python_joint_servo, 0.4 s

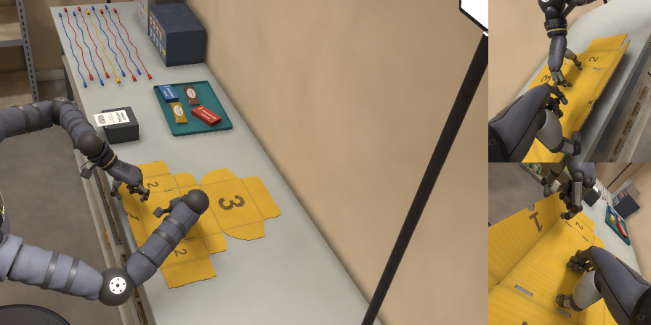R joints 64 23 -50 70 87 -85 -55, 599 -86 17, 2 0 -100, -1 100 0, 57, tips 15 11 125, 21 83 125, 3 82 125, -12 83 122, -27 85 109. L joints 71 34 -71 123 47 -80 54, 482 23 59, 8 -4 -100, -87 49 -9, 38, tips 15 -10 113, 15 -82 114, 6 -44 74, -10 -40 66, -21 -39 59. Torso joints 614. Base. Camera 215 -1194 1260, 36 68 -64, 92 -39 10
right.servo_j([1.125, 0.405, -0.873, 1.214, 1.518, -1.476, -0.954])
right.gripper.move(0.057)
right.move_thumb(0.015, 0.011, 0.125)
right.move_index(0.021, 0.083, 0.125)
right.move_middle(0.003, 0.082, 0.125)
right.move_ring(-0.012, 0.083, 0.122)
right.move_little(-0.027, 0.085, 0.109)
left.servo_j([1.234, 0.590, -1.242, 2.138, 0.814, -1.393, 0.936])
left.gripper.move(0.038)
left.move_thumb(0.015, -0.010, 0.113)
left.move_index(0.015, -0.082, 0.114)
left.move_middle(0.006, -0.044, 0.074)
left.move_ring(-0.010, -0.040, 0.066)
left.move_little(-0.021, -0.039, 0.059)
torso.move(0.614)
base.move(0.000, 0.000, 0.000)

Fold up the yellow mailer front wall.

right.servo_j([1.101, 0.398, -0.882, 1.183, 1.514, -1.462, -0.981])
right.gripper.move(0.054)
right.move_thumb(0.018, 0.016, 0.125)
right.move_index(0.022, 0.087, 0.126)
right.move_middle(0.004, 0.082, 0.126)
right.move_little(-0.027, 0.086, 0.109)
left.servo_j([1.244, 0.585, -1.234, 2.110, 0.832, -1.385, 0.914])
left.gripper.move(0.033)
left.move_thumb(0.012, -0.014, 0.111)
left.move_middle(0.006, -0.043, 0.073)
left.move_little(-0.021, -0.039, 0.060)
torso.move(0.613)
